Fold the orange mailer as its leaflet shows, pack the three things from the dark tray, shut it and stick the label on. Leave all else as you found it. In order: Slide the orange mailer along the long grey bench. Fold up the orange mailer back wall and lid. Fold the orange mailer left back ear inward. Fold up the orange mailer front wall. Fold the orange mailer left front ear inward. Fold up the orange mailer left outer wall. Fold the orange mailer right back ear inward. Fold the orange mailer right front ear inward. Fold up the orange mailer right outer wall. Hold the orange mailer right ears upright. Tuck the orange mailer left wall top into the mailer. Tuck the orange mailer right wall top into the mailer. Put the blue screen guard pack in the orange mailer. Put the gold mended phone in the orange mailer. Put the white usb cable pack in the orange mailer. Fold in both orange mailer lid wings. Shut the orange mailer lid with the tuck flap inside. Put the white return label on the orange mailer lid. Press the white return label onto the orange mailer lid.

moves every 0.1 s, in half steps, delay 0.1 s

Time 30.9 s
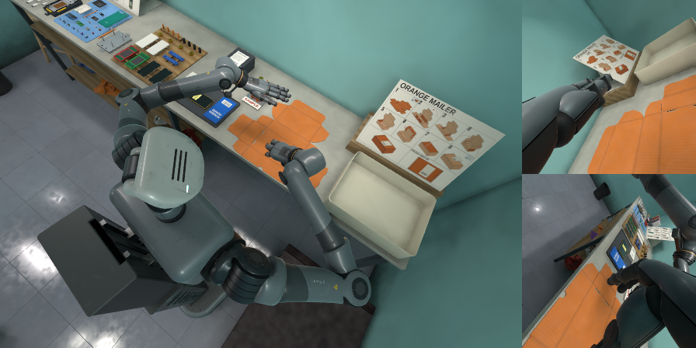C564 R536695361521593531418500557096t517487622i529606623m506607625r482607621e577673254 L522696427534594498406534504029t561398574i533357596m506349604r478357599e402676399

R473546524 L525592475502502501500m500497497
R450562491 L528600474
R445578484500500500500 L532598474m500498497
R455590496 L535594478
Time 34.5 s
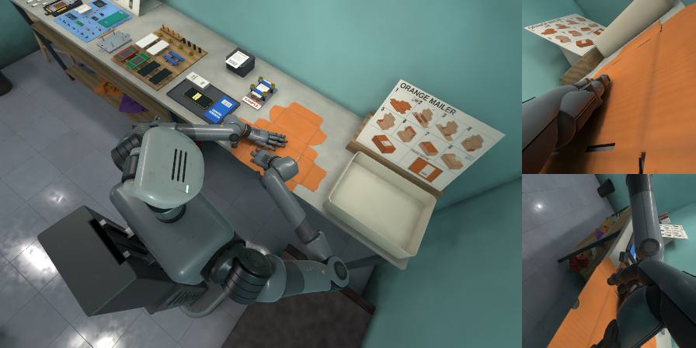C564 R524724368521593531418500557096t517487622i529606623m506607625r482607621e570688261 L527754408536593499407536504030t558397574i533356595m506345599r478355596e405702384

L482508474m500504505r500498495
Lr500500499
Li500503503r500500501
L497508496m500505506r500500502
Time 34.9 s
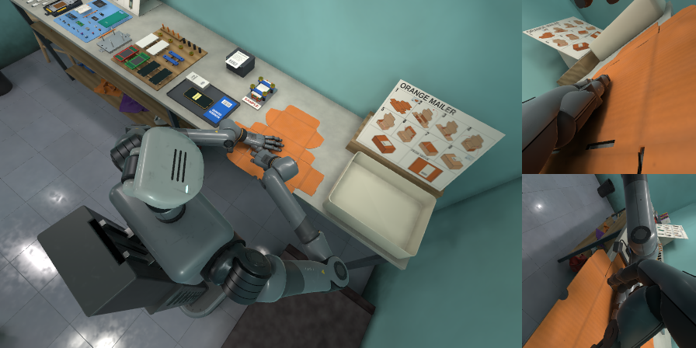C564 R524724369521593531418500557096t517487622i529606623m506607625r482607621e570688261 L525754404536593499407536504030t558397574i533356595m506345599r478354592e402702382

L495508493i500503503m500506506r500500502
L481508476500504504500i499504505r500502504
L465508456500508504500m500506507
L456508447502508505500i499505505
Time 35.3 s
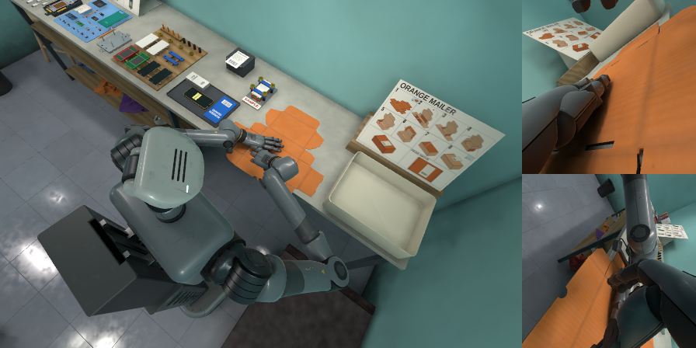C564 R524724369521593531418500557096t517487622i529606623m506607625r482607621e570688261 L523754401537593498407537505029t558397574i533356595m506346600r478354595e398701381

L460510448501508507500m500506507r500501500
L475510466
L488510484i499504505
Lm500506506r500501500
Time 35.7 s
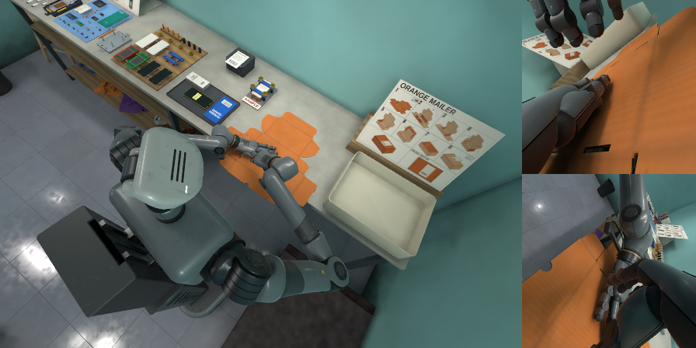C564 R524724368521593531418500557096t517487622i529606623m506607625r482607621e570688261 L517754393536593498407536508028t558397574i533358596m506347601r478356597e393701378

Lr500500499
L496506498m500506506r500499498
L493476501r500499498
R500502500 L487442511
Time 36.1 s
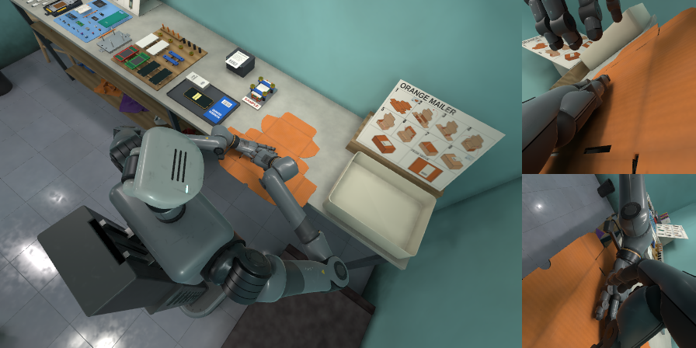C564 R524724368521593531418500557096t517487622i529606623m506607625r482607621e570688261 L516753393536593497407536508027t558397574i533359598m506348602r478357599e392699378

R496510498500502500500 L475430541501500507500i500500499m500501502r500497496
R491520495500504500500 L460440569501498507500i500497497m500496496r500497496
R491530495500504500500 L450454584501498507500i500496496m500495495
R494536494 L446462591501496507500
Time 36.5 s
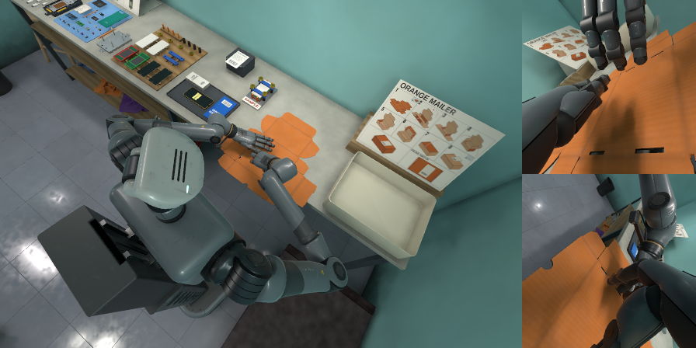C564 R523727368522593530419500558096t517487622i529606623m506607625r482607621e569691260 L509741403531595498405532508027t558397574i533359598m506350604r478357599e387685386

R496542495500502500500 L445466593501496507500
R498542499 L444466590501498507500
R498532499 L444466590501498507500
R500520500 L447466589499496506500
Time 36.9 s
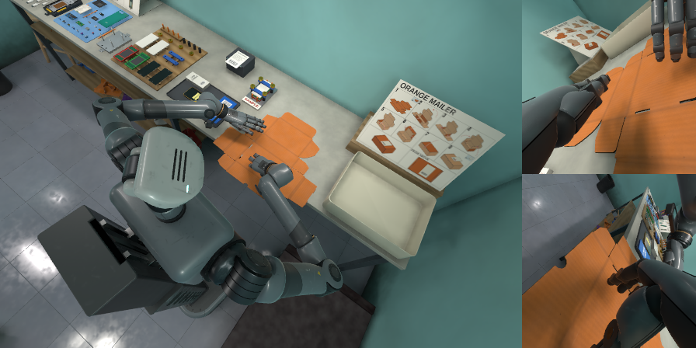C564 R522736367522593530419500559096t517487622i529606623m506607625r482607621e567694259 L497733423527596499404527507029t558397574i533357597m506347602r478357599e384674389

R500516500 L447468589499496506500
R501516498 L453476591501498507500
R501514498 L481504590501500503500
R501514498 L511536584499500497500
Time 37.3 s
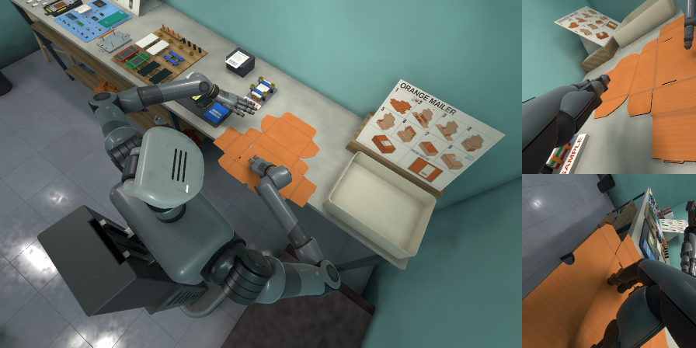C564 R522738367522593530419499559096t517487622i529606623m506607625r482607621e566695258 L487728440523597499403523505029t558397574i533357597m506347602r478357599e385673390

L534558567498500495500
R502506501 L542560548501502494500
L529538522
L511514506
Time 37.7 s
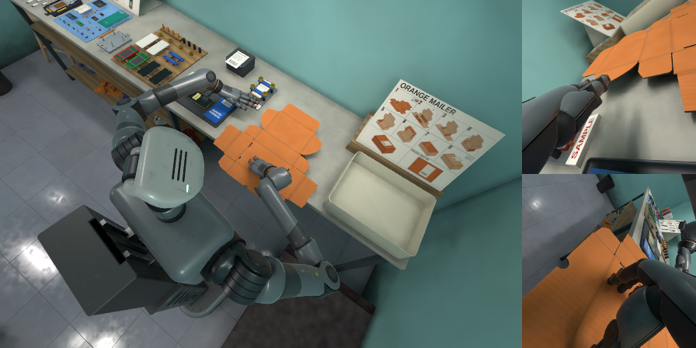C564 R522739367521593531419499559096t517487622i529607623m506607624r482607621e566695258 L492737455527596498404527506029t558397574i533357597m506347602r478357599e399684394

hold
L500500500
hold
Ri500499500
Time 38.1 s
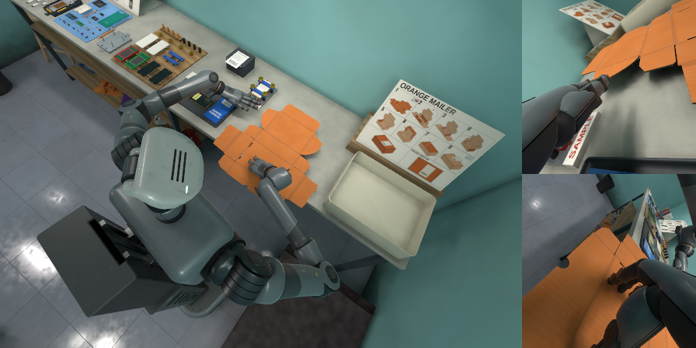C564 R522739367521593531419499559096t517487622i529607623m506607624r482607621e566695258 L494739456527596499404527506029t558397574i533357597m506347602r478357599e401685395

hold
R500506500i500498501
R502508501
R503510499
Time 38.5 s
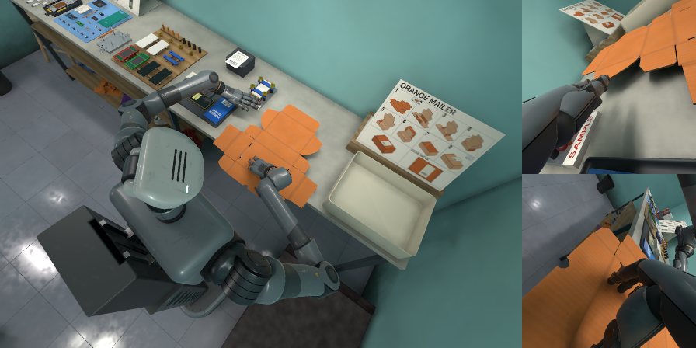C564 R522739367521593531419499559096t517487622i529607623m506607624r482607621e566695258 L494739456527596499404527506029t558397574i533357597m506347602r478357599e401685395

hold
hold
L509520500499502497500
Rm500500501 L521538500499504497500
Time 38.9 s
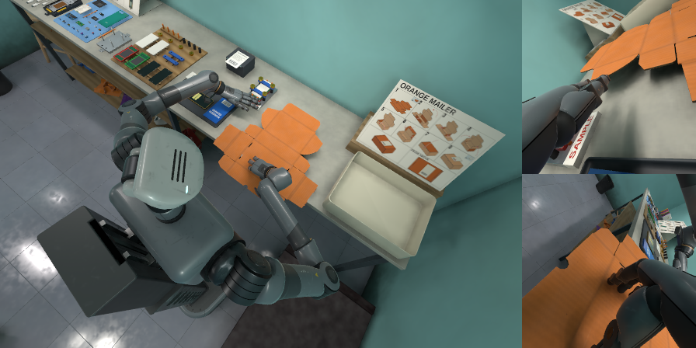C564 R522740367521593531419498559096t517487622i529606623m506607624r482607621e566696258 L494739456527596499404527506029t558397574i533357597m506347602r478357599e401685395

L533544493499506497500
L542538486499506497500
L548528478499506497500
L553518474500504496500
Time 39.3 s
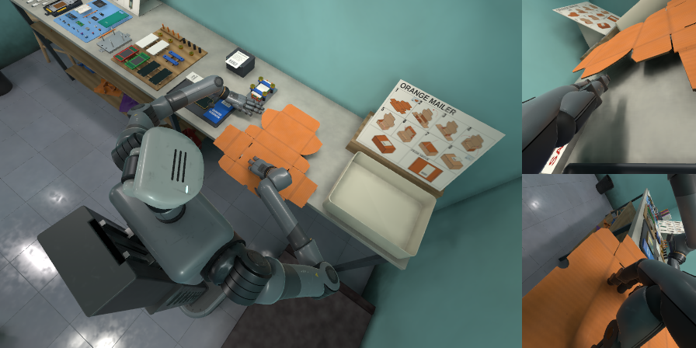C564 R522739367521593532419498559096t517487622i529606623m506607625r482607621e566696257 L500747454529596497405530509029t558397574i533357597m506347602r478357599e409690395

L553512470500504496500
L551510469500504496500e521508500
L548508471500504496500
L541506475499504497500
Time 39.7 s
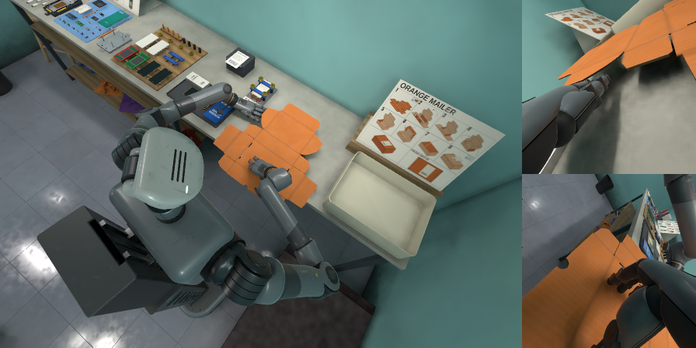C564 R522739367521593532419498559096t517487622i529606623m506607625r482607621e566696257 L511750448532595496406532512029t558397574i533357597m506347602r478357599e414693394

L525504484
hold
hold
hold
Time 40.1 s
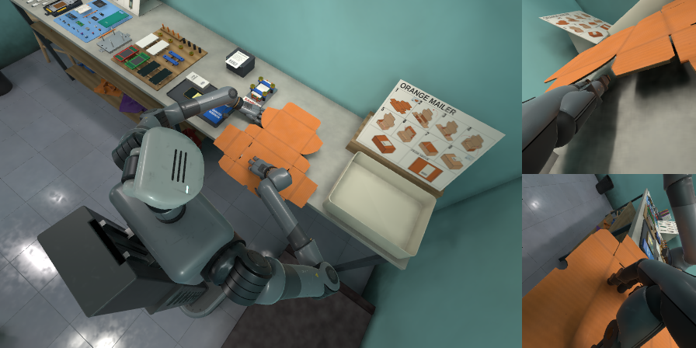C564 R522739367521593532419498559096t517487622i529606623m506607625r482607621e566695257 L517750444533594495407534514029t558397574i533357597m506347602r478357599e417694394

R502500501494500499500
R503492504489502503500
R503480506485502506500
R507472508485500508500i500501500 Li500499499
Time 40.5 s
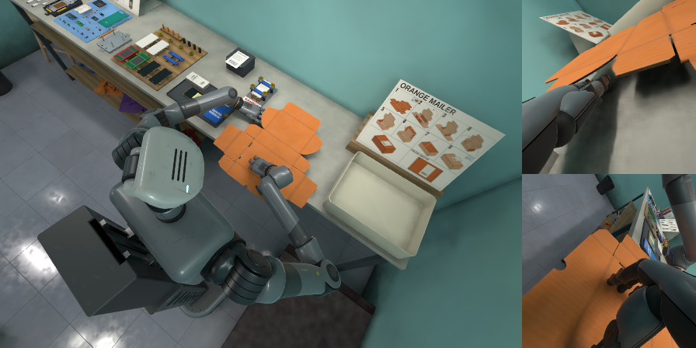C564 R522738368518595526420499559096t517487622i529605624m506607625r482607621e567694260 L517751444533594495407534514029t558397574i533357597m506347602r478357599e417694394

R519472515479500514500 Li500499498
R531476523473500520500
R536486531471500523500 Li500501500
R534500530472500521500m500500499
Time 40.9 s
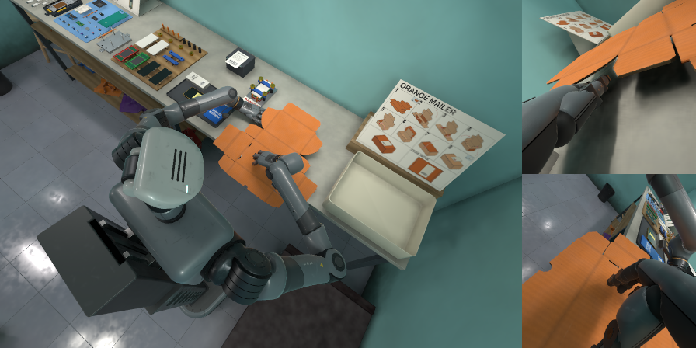C564 R527734372506599508419500559096t517487622i529605624m506607625r482607621e570687270 L517751444533594495407533514028t558397574i533359598m506347602r478357599e417694394

R527514522477500517500
R517526514484500512500
R508528507
R504524502497502501500 Li500497495
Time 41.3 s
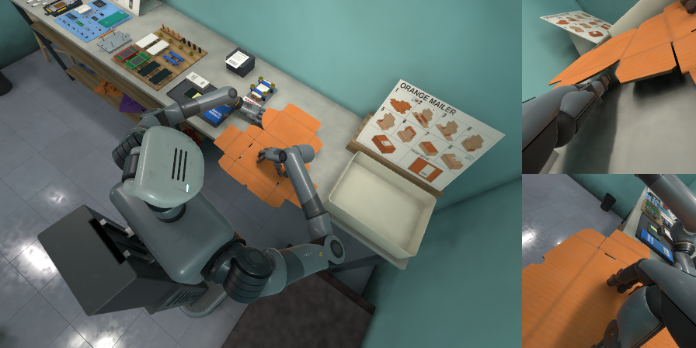C564 R531737375497600496419499559096t517487622i529605624m506607624r482607621e568687277 L517751444533594495407533514027t558397574i533360600m506347602r478357599e417694394

R503526499498502499500 Li500497495
R503526499m500500501 L502500501i500497494
R501522498m500500502 Li500497493
R501520498 Li500497493
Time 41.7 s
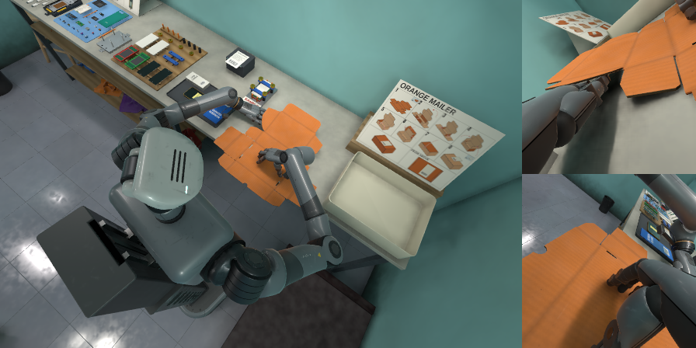C564 R531739375495600498419497559096t517487622i529605624m506607623r482607621e568688277 L517751444533594496407533514028t558397574i533358597m506347602r478357599e417694394

Li500498495
Li500497495
Li500498497
R501518498m500501502 Li500498498
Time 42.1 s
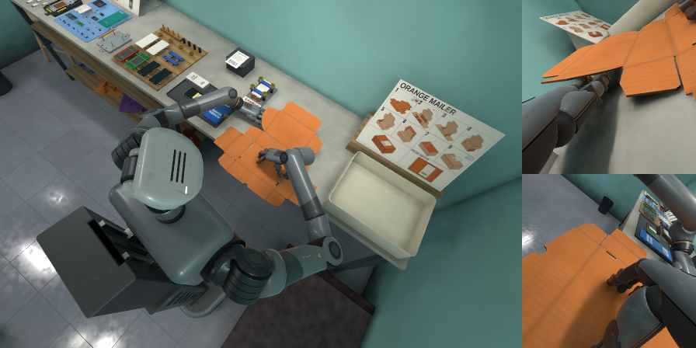C564 R531739375495600498419497559096t517487622i529605624m506607624r482607621e568688277 L517751444533594496407533514029t558397574i534357592m506347602r478357599e417694394

R501514498 Li500499499
R501514498 Li500499500
R501514498
Li500500501
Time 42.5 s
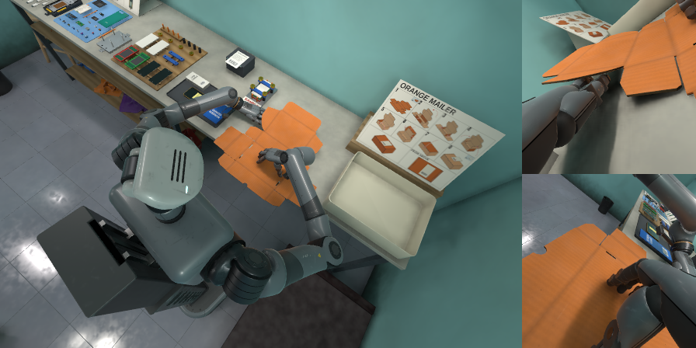C564 R531739375495600498419497559096t517487622i529605624m506607625r482607621e568688276 L517751444533594495407533514029t558397574i534356593m506347602r478357599e417694394

Li500500501
Li500500501
Li500500501
Rm500501500
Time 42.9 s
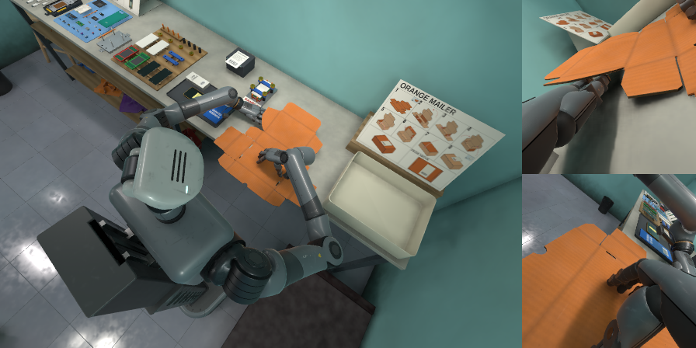C564 R531738375495600498419497559096t517487622i529605624m506607625r482607621e568688277 L517750444533594495407533514029t558397574i533356594m506347602r478357599e417694394

Li500500501
L507500499496504498500i500501501
L522498494490510497500i500501502
L537496486485514499500
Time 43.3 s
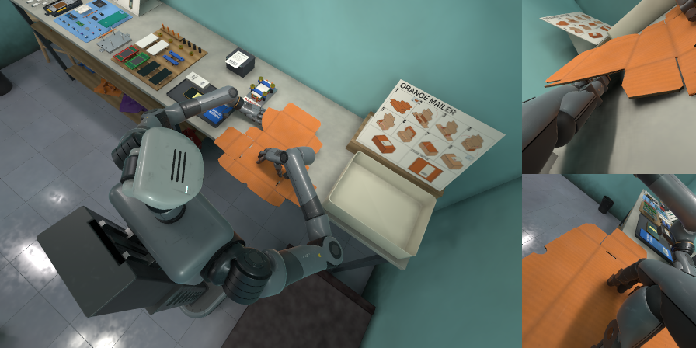C564 R531739375495600498419497559096t517487622i529605624m506607625r482607621e568688277 L519751443534594491408535516029t558397574i533357596m506347602r478357599e420694394

L546492482484518500500
L544488474487522500500i500500499
L537486465491526500500t501500499i500499498
L527486458496530500500i500500499
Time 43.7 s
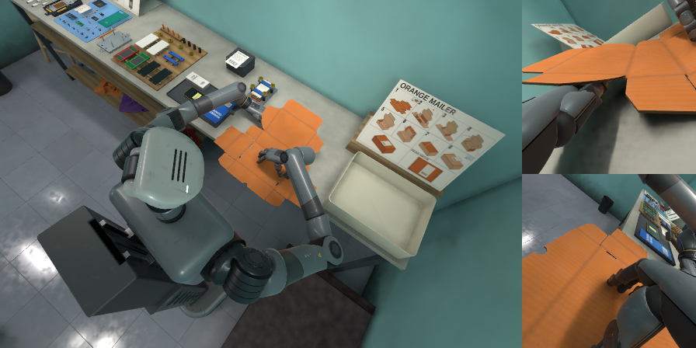C564 R531739375495600498419497559096t517487622i529605624m506607624r482607621e568688277 L527749438532592477411537526028t556396574i533357596m506347602r478357599e434692396

L521486457500532500500
L516488454502532501500t503501500i500501501
L510490453502532501500
L501492453505526498500
